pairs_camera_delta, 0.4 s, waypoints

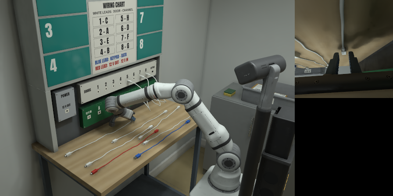R -92 118 1566, 40 38 84, -83 -24 50, 22. Base. Camera 774, 2 -91 -41

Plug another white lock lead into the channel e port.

position x=+1 y=+9 z=+4 rotation rx=+0.0 ry=-0.1 rz=+0.1 | base forward=+0 left=+0 turn_left=+0.0
